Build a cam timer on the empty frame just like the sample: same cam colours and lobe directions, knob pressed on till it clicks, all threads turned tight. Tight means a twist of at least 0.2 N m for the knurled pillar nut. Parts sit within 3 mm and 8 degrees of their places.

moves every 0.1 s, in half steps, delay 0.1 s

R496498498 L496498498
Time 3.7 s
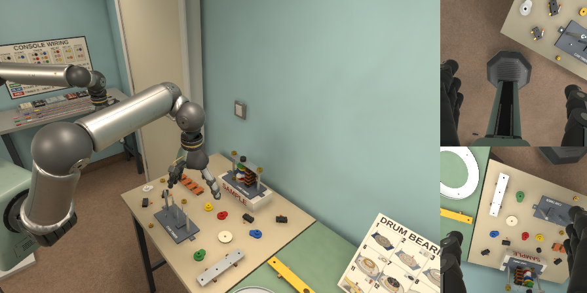C532 R479635411500600501412499547126t500425645i523574647m500574647r477574647e423568359 L382642499499600500588501453126t500576645i523426647m500426647r477426647e306568476

R496494498 L496496498
R496488498e503490503 L497488500e504492499
R497478500e504480502 L497478500e504480502
R497468500e504470502 L496468498e503470503
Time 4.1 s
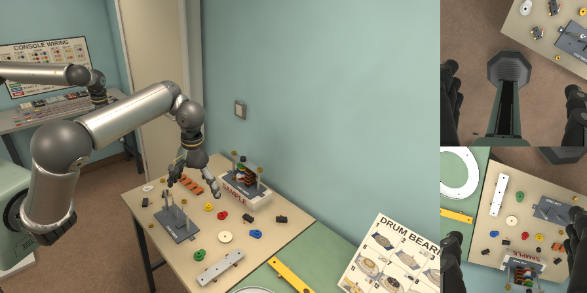C532 R479633411500600501412499547126t500425645i523574647m500574647r477574647e423566359 L382640499499600500588501453126t500576645i523426647m500426647r477426647e306566476

R496460498e503462503 L496462498e503464500
R496452498e500456506 L496454498e504458496
R496444498e497452511 L496446498e506456492
R496448498e500456508 L496450498e506458495
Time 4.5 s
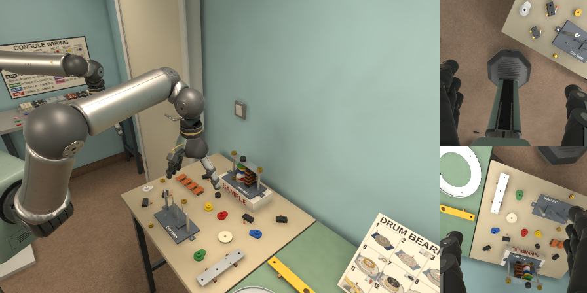C532 R479623411500600501411499547126t500425645i523574647m500574647r477574647e423556359 L382630499499600500588501453126t500576645i523426647m500426647r477426647e306557475

R497454500e503458506 L496454498e506460497
R497456500e503458506 L497456500e504460499
R496460498e503460503 L497460500e504462502
R496460498e503460503 L496460498e504462502
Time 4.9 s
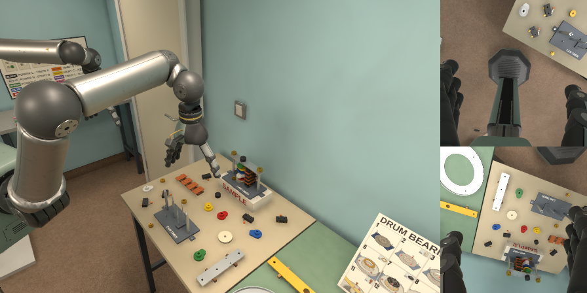C532 R479613411500600501412499547126t500425645i523574647m500574647r477574647e422547360 L382620499499600500588501453126t500576645i523426647m500426647r477426647e307548475

R496456498e503458503 L496456498e504460499
R496456498e504460502 L496458498e504460499
R496456498e503460503 L496460498e506462500
R497456500e503458506 L496456498e504460499
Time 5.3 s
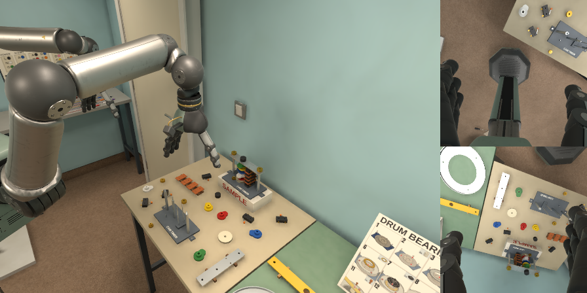C532 R479604411500600501412499547126t500425645i523574647m500574647r477574647e422538359 L382611499499600500588501453126t500576645i523426647m500426647r477426647e306538475

R497458500e504460504 L499458499e504460502
R496458498e504460502 L497460500e504460502
R496454498e501458504 L496456498e504460499
R496456498e501460504 L494456497e504460499
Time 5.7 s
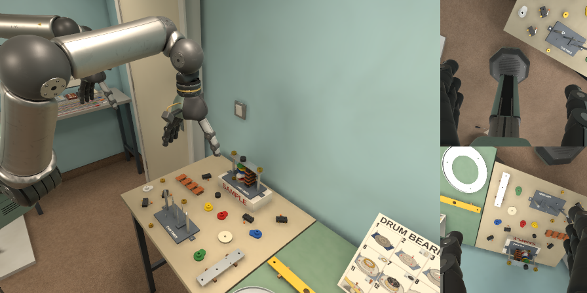C532 R479595411500600501412499547126t500425645i523574647m500574647r477574647e422529360 L382602499499600500588501453126t500576645i523426647m500426647r477426647e307529475

R496458498e503460503 L496458498e504460502
R496458498e503460503 L496458498e506460500
R497456500e504458504 L496456498e504460499
R497456500e504458504 L496458498e504460499
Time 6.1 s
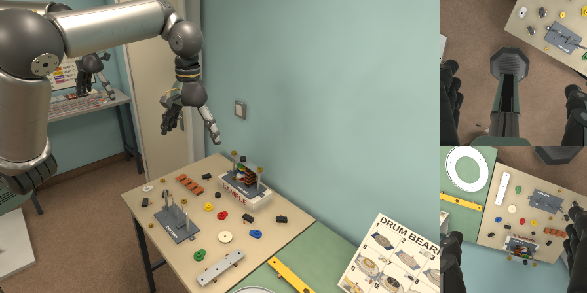C532 R479586411500600501412499547126t500425645i523574647m500574647r477574647e423520360 L382593499499600500588501453126t500576645i523426647m500426647r477426647e306520475

R496460498e504462502 L496462498e504462502
R496466498e506464497 L496466498e503464506
R496476498e507472496 L496476498e502472509
R496484498e506484500 L497486500e504484504
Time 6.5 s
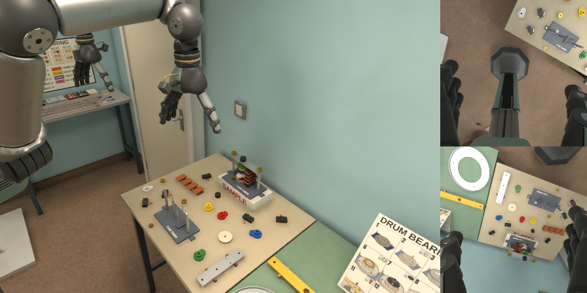C532 R479579411500600501412499547126t500425645i523574647m500574647r477574647e423512359 L382586499499600500588501453126t500576645i523426647m500426647r477426647e306512476

hold
hold
L496496498
hold
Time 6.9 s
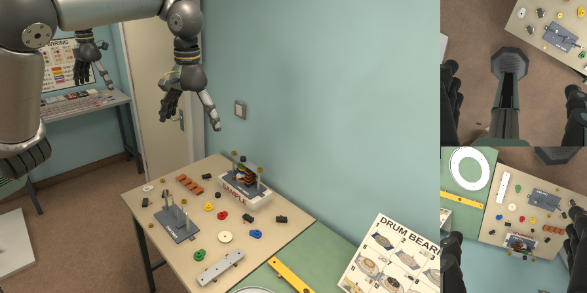C532 R479579411500600501412499547126t500425645i523574647m500574647r477574647e423511358 L382586499499600500588501453126t500576645i523426647m500426647r477426647e306511476

hold
B502499499
B507497495
B515492488
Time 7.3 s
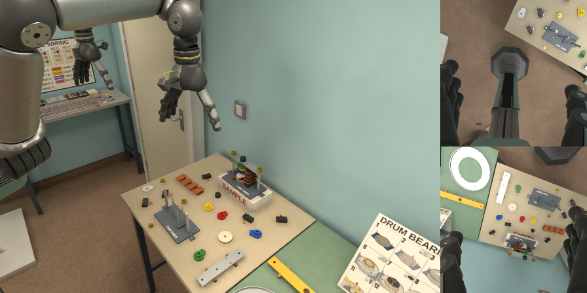C532 R480578410500600501412499547126t500425645i523574647m500574647r477574647e424511359 L383585499499600500588501452126t500576645i523426647m500426647r477426647e308511477

B524488481
B531484476
B538480471
B544476466
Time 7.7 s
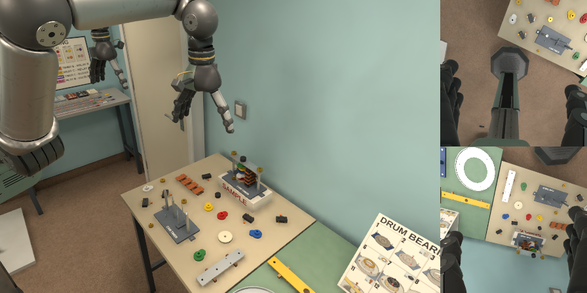C532 R493578408500600501415500553126t500425645i523574647m500574647r477574647e434511360 L403585503499600500584501446126t500576645i523426647m500426647r477426647e327512486

B547475463
B551473460
B552472459
B553471458
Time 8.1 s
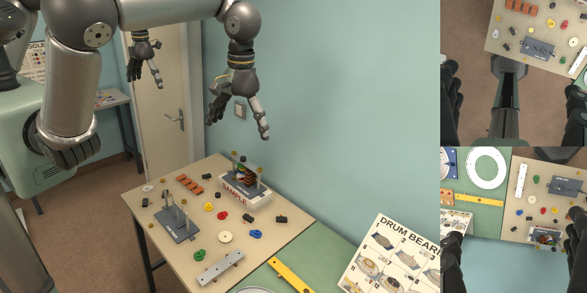C532 R512579402500600501421499562126t500425645i523574647m500574647r477574647e445511360 L432585506499600500578501438126t500576645i523426647m500426647r477426647e349511495

B551472460
B550473461
B546476464
B542478467
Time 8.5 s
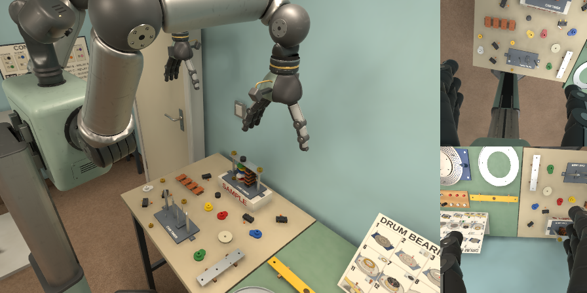C532 R536579390500600501430499572126t500425645i523574647m500574647r477574647e465511358 L471586504498600500569501428126t500576645i523426647m500426647r477426647e391511506

B535481472
B528485478
B521490484
B513494490
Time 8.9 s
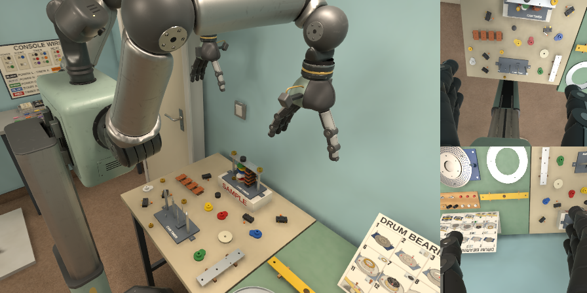C532 R547579383500600501436499577126t500425645i523574647m500574647r477574647e474511355 L491585501498600500564501423126t500576645i523426647m500426647r477426647e410511510

hold
hold
hold
hold
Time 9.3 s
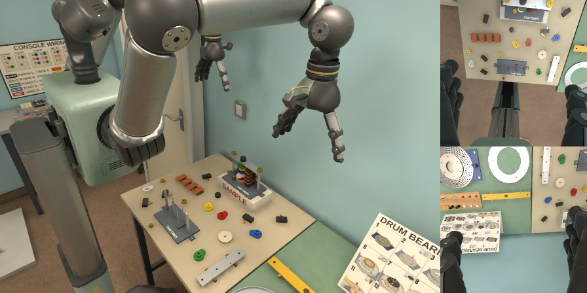C532 R546578383500600501436499577126t500425645i523574647m500574647r477574647e475511355 L491585501499600500563501423126t500576645i523426647m500426647r477426647e412511510

hold
hold
hold
hold
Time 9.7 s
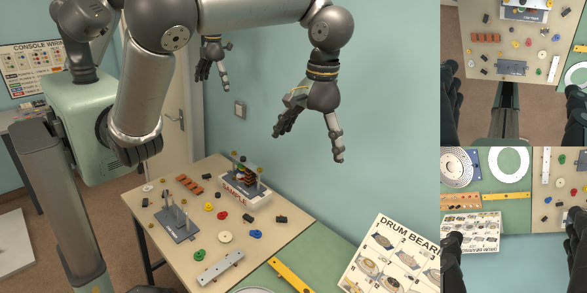C532 R548579383500600501436499577126t500425645i523574647m500574647r477574647e476511356 L492585501499600500563501423126t500576645i523426647m500426647r477426647e413511509

hold
hold
hold
Li500495498r500495498
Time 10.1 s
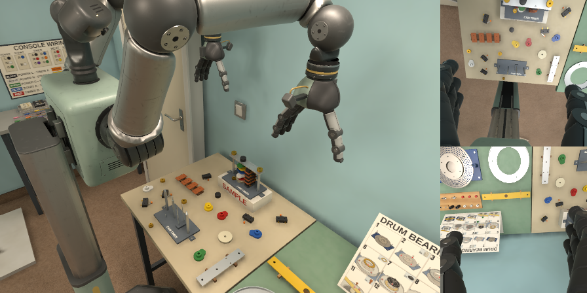C532 R547578383500600501436499577126t500425645i523574647m500574647r477574647e475511356 L491585501499600500563501423126t500576645i523426647m500426647r477426647e413511510

Li500485492r500485492
Li500483491r500483491
Li500478486r500478486
Li500484489r500484489
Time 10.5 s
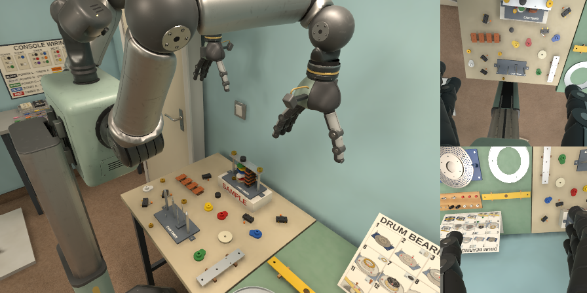C532 R548579383500600501436499577126t500425645i523574647m500574647r477574647e476511356 L492585501499600500563501423126t500576645i523408638m500426647r477408638e413511509

Li500489492r500489492
Li500495496r500495496
hold
L496506498t500498500m500502500
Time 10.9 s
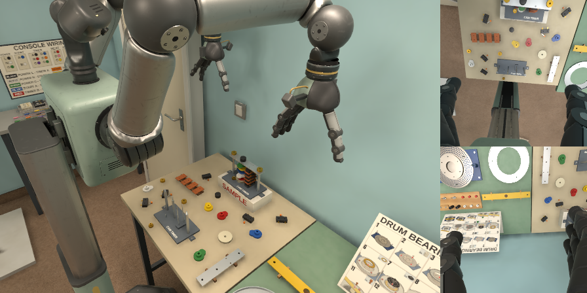C532 R547578383500600501436499577126t500425645i523574647m500574647r477574647e476511356 L491585501499600500563501423126t500576645i523397629m500426647r477397629e413511509

L482526492500498500500t500494500m500506500
L467548484t500491500m500509500
L453572478500496500500t500490500m500510500
L442590472497494500500t500490500m500510500
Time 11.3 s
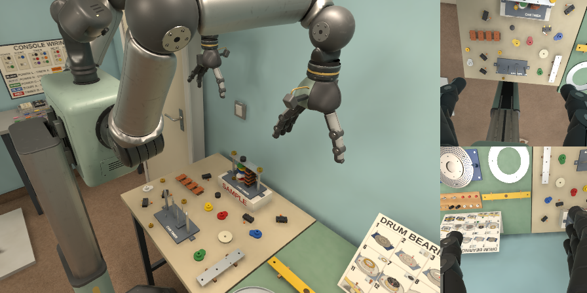C532 R547578383500600501436499577126t500425645i523574647m500574647r477574647e476511356 L486596498498600501565501424114t500567645i523397629m500435647r477397629e411514519

L436598469497492500500t500492500m500510500
L435604468499490499500t500493500m500511500
R499500499 L436606466499490499500t500494500m500511500
L436606463497490500500t500494499m500511500e520542536
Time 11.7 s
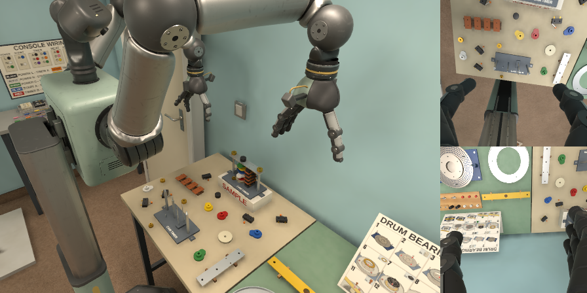C532 R547578383500600501436499577126t500425645i523574647m500574647r477574647e476511356 L472618491499600499570500428093t500558646i523397629m500448647r477397629e412523533

L435606465499490501500t500493499m500511495
L433604466499490501500t500492499m500511491
L433606466497490500500t500492500m500511487
L435608468497490500500t500491498m500510488
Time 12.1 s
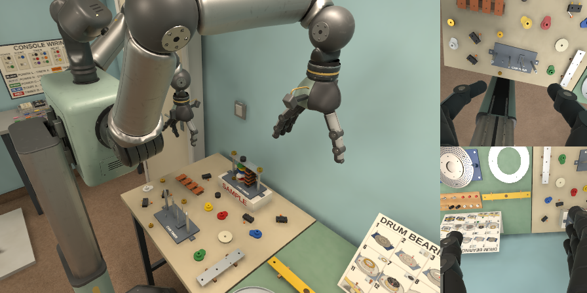C532 R547579382500600501436499577126t500425645i523574647m500574647r477574647e476511356 L458642483499600498575500434070t500551645i523397629m500463638r477397629e419534538

L436606469499490499500t500491494m500510492e554560499
L435606465499490499500t500490491m500504496e560564488
L434606463499488499500t500491489m500503499e564576484
L435606465497490500500t500491489m500503500e565588479
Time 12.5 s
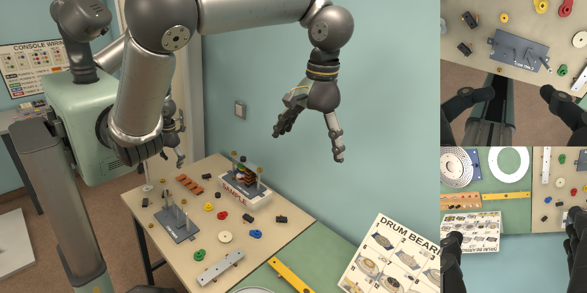C532 R547579383500600501436499577126t500425645i523574647m500574647r477574647e476511356 L445666475499600497580499441049t500538637i523397629m500471631r477397629e432549536

L433608466497490500500t500491492e563598472
L435606468499490499500t500494498m500501500
L432608467499492499500t500499503i500502501m500508497r500502501
L436606469499492499500t500504502i500500499m500501500r500500499
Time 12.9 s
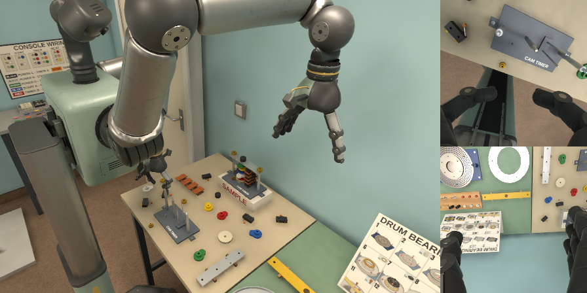C532 R547579383500600501436499577126t500425645i523574647m500574647r477574647e476511356 L431690468500600495584498446038t500531630i523398630m500475630r477398630e445573529

L440606471500494500500t500501499i500499499r500499499e509656489
L450606475500496500500t500498497m500497501e477672513
L468604486e451658526
L486594499e433630537
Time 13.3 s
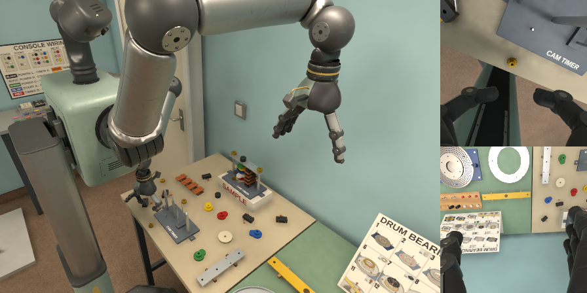C532 R547579382500600501436499577126t500425645i523574647m500574647r477574647e476511356 L421713462500600495586498449038t500531629i523397629m500475630r477397629e442607529

L494576505t500496499i500501501m500502499r500501501e435596533
L497556503t500497500m500499500e450566519
L499528499t500498500e474534507
hold
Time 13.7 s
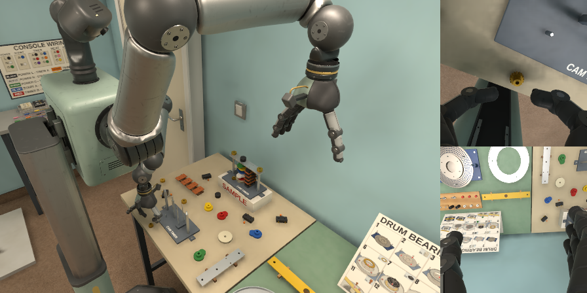C532 R547578383500600501436499577126t500425645i523574647m500574647r477574647e476511356 L421726462500600495586497449036t500528629i523398629m500475630r477398629e431623534

hold
hold
L497498503
hold
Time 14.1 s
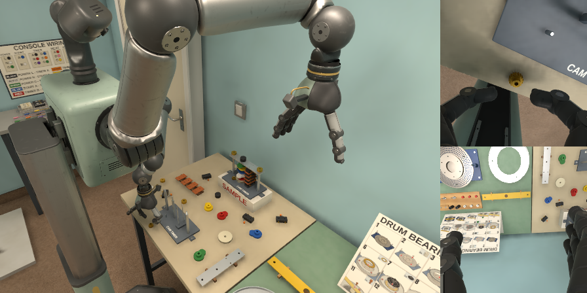C532 R547579383500600501436499577126t500425645i523574647m500574647r477574647e476511356 L421726462500600495586497449036t500528629i523398629m500474630r477398629e431623534

L499512499501500499500t500497500m500503500e492514500
L500530494t500495500m500505500e476536498
L499534496e469540499
L499526499m500505500e470532503
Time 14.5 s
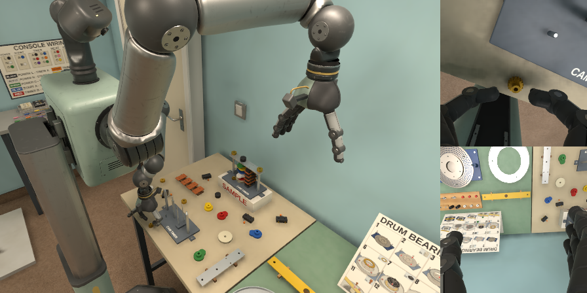C532 R547579383500600501436499577126t500425645i523574647m500574647r477574647e476511356 L421731462500600495586497449029t500525629i523398629m500478630r477398629e427629534

L497516500t500497500m500505500e481518503
Le494506500
Lt500497500m500505500
Lt500497500m500505501
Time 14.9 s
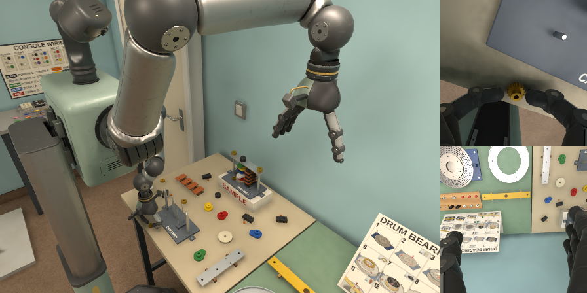C532 R547578383500600501436499577126t500425645i523574647m500574647r477574647e476511356 L421733461500600495586497449022t500522629i523398629m500483630r477398629e425631535

Lt500496500
Lt500496499m500505500
Lt500496500m500505500
Lt500496500m500506500
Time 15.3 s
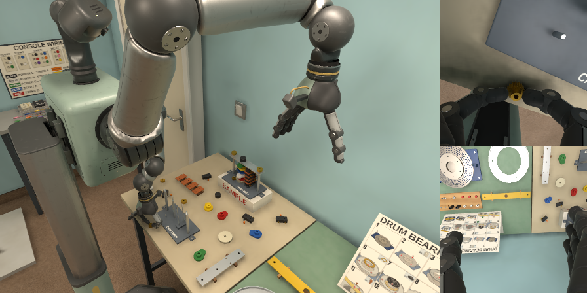C532 R547579383500600501436499577126t500425645i523574647m500574647r477574647e476511356 L421733461500600495586497449013t500519629i523398629m500488631r477398629e425631535

Lt500500499m500502499
Lt500498498i500503502m500505497r500503502
Lt500497497i500506505m500506495r500506505
Li500506505m500506496r500506505
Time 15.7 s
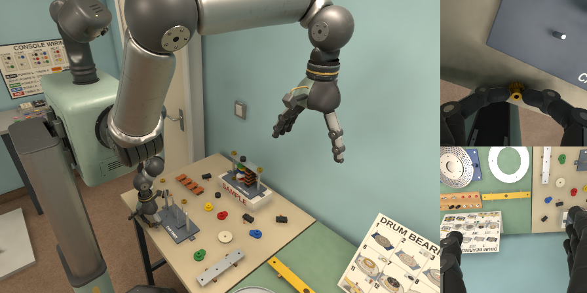C532 R547578383500600501436499577126t500425645i523574647m500574647r477574647e476511356 L421733461500600495586497449013t500519629i523401632m500488631r477401632e425631535

Lt500494497i500506505m500507496r500506505
Li500506505m500507497r500506505
Li500507505r500507505
L496498501500500500500t500495498r500507504
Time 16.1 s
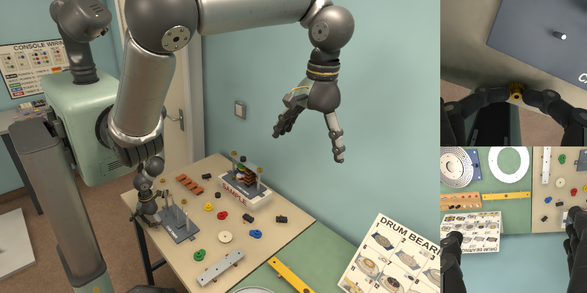C532 R547578383500600501436499577126t500425645i523574647m500574647r477574647e476511356 L421733461500600495586497449013t500519629i523405636m500488631r477407637e425631534

hold
L499500499i500507504r500506503
L499500499i500507504r500507504
hold
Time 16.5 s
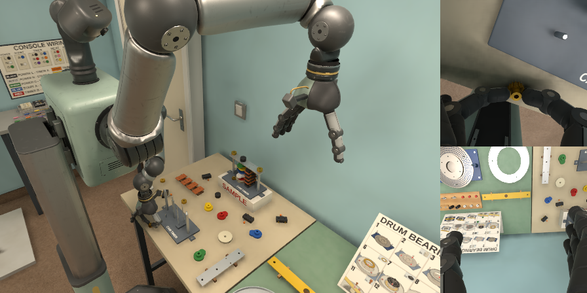C532 R547578383500600501436499577126t500425645i523574647m500574647r477574647e476511356 L421733462500600496586498449013t500519630i523408637m500488631r477415642e425631534

L499494499i500507504r500506503
L499470499
L497442500t500495497i500507504r500503501
L497418500i500507504r500502501
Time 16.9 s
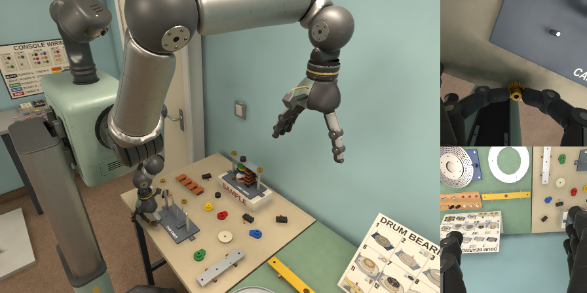C532 R547579383500600501436499577126t500425645i523574647m500574647r477574647e476511356 L421726461500600495586497449013t500519630i523414641m500488631r477421645e427628535

L499404499i500507504e541444498
L499402499500498500500e564412484
L500410500500494500500e570392476
L505452506500480500500e536430489
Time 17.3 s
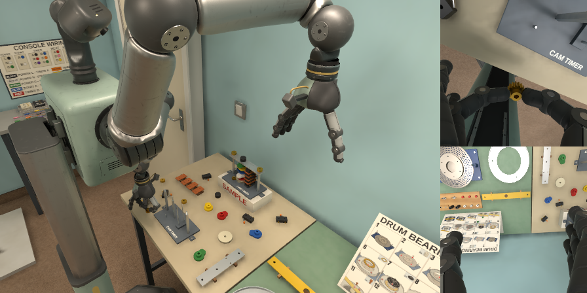C532 R547579383500600501436499577126t500425645i523574647m500574647r477574647e476511356 L421706462501600495587497451013t500519629i523421645m500488631r477422645e439611532

L509488510500468500500
L509502513500464500500
L509502510500464500500
L509500510499464499500
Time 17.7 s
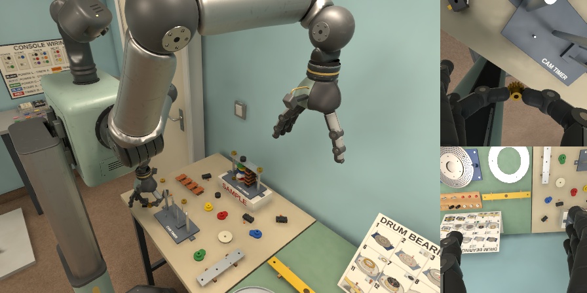C532 R547578383500600501436499577126t500425645i523574647m500574647r477574647e476511356 L424704464502600496597497475013t500519629i523421645m500488631r477422645e438608534

L510500507499464499500
L508500506500464500500
L508502506501464499500
L507502507500464497500
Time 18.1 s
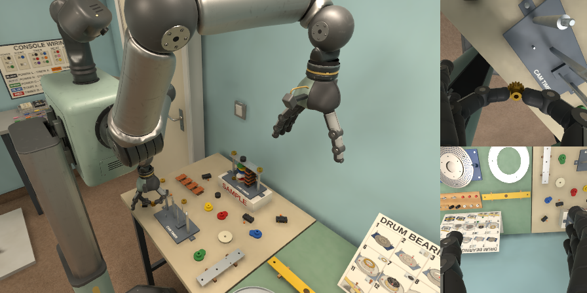C532 R547579382500600501436499577126t500425645i523574647m500574647r477574647e476511356 L427705465504600496600496503013t500519629i523421645m500488631r477422645e437609536

L507500507500464497500
L507500507499464499500
L507502507499464499500
L507502507501464499500e507492496
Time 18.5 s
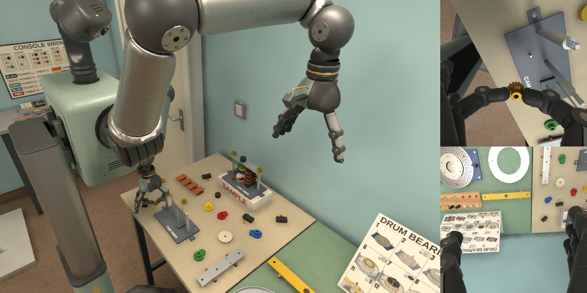C532 R547578383500600501436499577126t500425645i523574647m500574647r477574647e476511356 L429705467506600497595496530013t500519629i523421645m500488631r477422645e435610538

L508500506501464499500e520472490
L508500506500464500500e513476493
L508500509500464500500
L508500509500464497500
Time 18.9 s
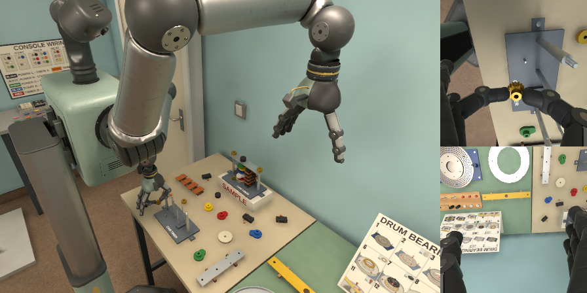C532 R548579382500600501436499577126t500425645i523574647m500574647r477574647e476511356 L431706469506600500583495555013t500519629i523421645m500488631r477422645e437606536

L508500509500464497500
L508500509500462500500
L509502510500464500500
L511502509501464499500
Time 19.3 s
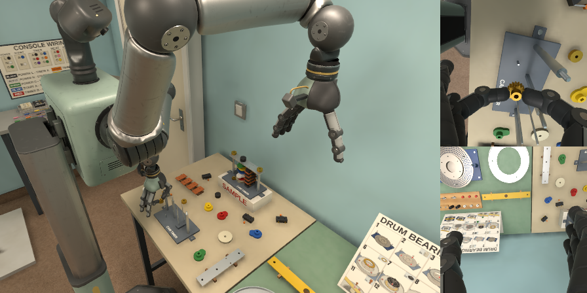C532 R547578383500600501436499577126t500425645i523574647m500574647r477574647e476511356 L434706471507600502564494576013t500519629i523421645m500488631r477422645e436607537

L511510509501468499500e490518504
L505544506501482499500
L500574503
L497574503
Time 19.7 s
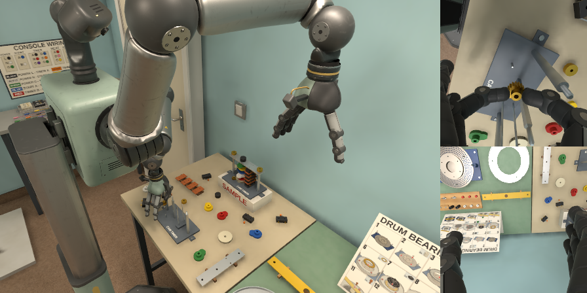C532 R547579382500600501436499577126t500425645i523574647m500574647r477574647e476511356 L436715472507600504552493585013t500519629i523421645m500488631r477422645e433615537

L496552501
L496526501
hold
hold
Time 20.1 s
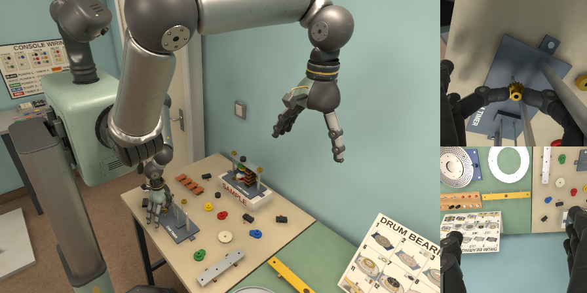C532 R547578383500600501436499577126t500425645i523574647m500574647r477574647e476511356 L436723472507600504552493585013t500519629i523421645m500488631r477422645e431620537

hold
L499502496497500500500
L499506496496502501500
L499510499
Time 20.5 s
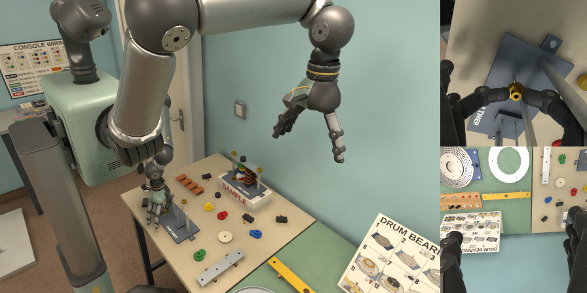C532 R547579383500600501436499577126t500425645i523574647m500574647r477574647e476511356 L436723471506600502553495585013t500519629i523421645m500488631r477422645e430620538

L497510500
hold
hold
hold
L496500501
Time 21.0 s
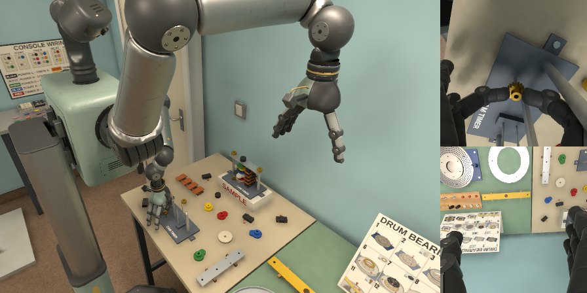C532 R547579383500600501436499577126t500425645i523574647m500574647r477574647e476511356 L436725471506600502553495585013t500519629i523421645m500488631r477422645e430621538

L496504501501500501500
L496506501
L499506501503500500500
L497506500
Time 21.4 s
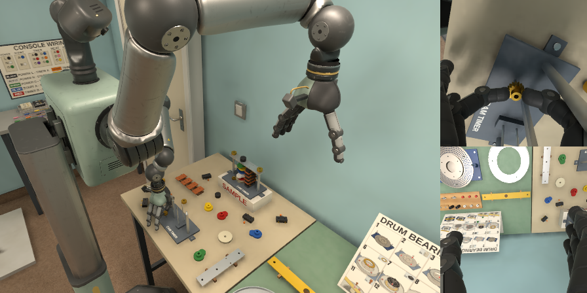C532 R547578383500600501436499577126t500425645i523574647m500574647r477574647e476511356 L436726472506600503553494585013t500519629i523421645m500488631r477422645e430621537

L497508500500500500500
L497508500
L496506501
L497504500
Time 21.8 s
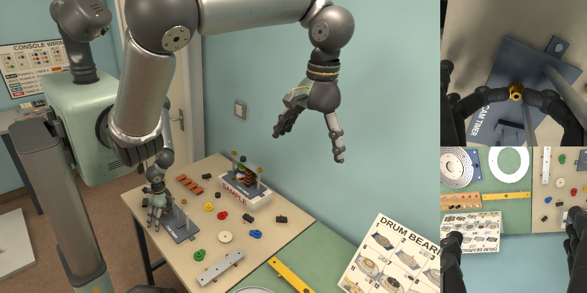C532 R547579383500600501436499577126t500425645i523574647m500574647r477574647e476511356 L436728472505600503553494585013t500519629i523421645m500488631r477422645e429622537

L497502500
hold
hold
Lt500497499m500504498
L497496500t500499500m500501500
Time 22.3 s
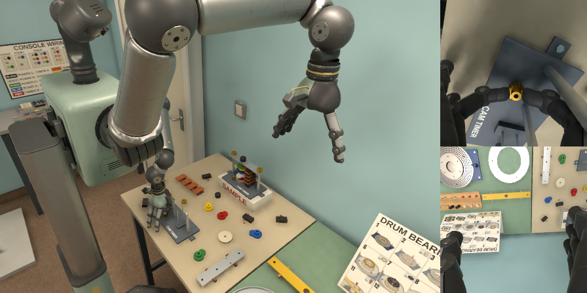C532 R547579383500600501436499577126t500425645i523574647m500574647r477574647e476511356 L436728472505600503553494585013t500519629i523421645m500488631r477422645e429623536

L497494500t500501500m500499500
L497494500
L499492501t500502500m500498500
L499488501t500504500i500489494m500494500r500489494
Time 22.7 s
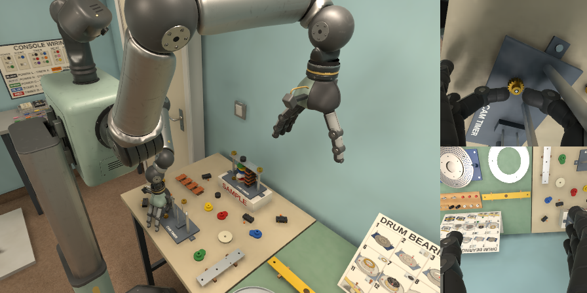C532 R547578383500600501436499577126t500425645i523574647m500574647r477574647e476511356 L436727472506600503553494585014t500519630i523421645m500487631r477422645e430622537

L497482500t500502500i500486492r500486492
L497480500t500500499i500486492r500483490
Li500487491r500487491
L497496500i500490492m500499499r500489492
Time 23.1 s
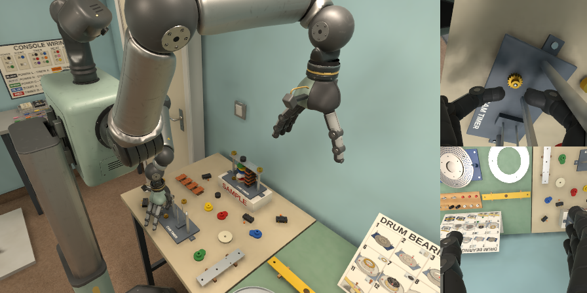C532 R547579383500600501436499577126t500425645i523574647m500574647r477574647e476511356 L436724472506600503553495585021t500521629i523405636m500482631r477405636e430620537

L497498500t500499500i500495495r500493494
Li500496496r500495496
Li500495495
R496500498 Lr500497497
R495504491501502501500 Lr500499498
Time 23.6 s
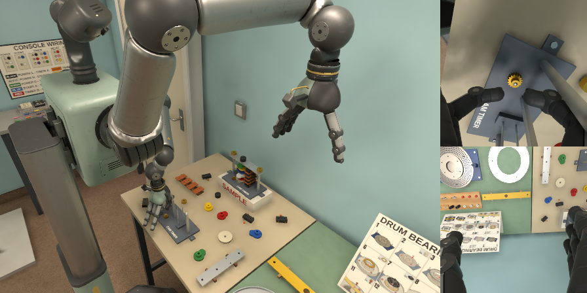C532 R547579382500600501436499577126t500425645i523574647m500574647r477574647e476511356 L436724472505600503553494585021t500520629i523403634m500482630r477398630e430620537

R494510481504504502500 Lr500499499
R494518473506504500500 Lr500497497
R493528466507504502500
R492538461508506503500 Lr500497497
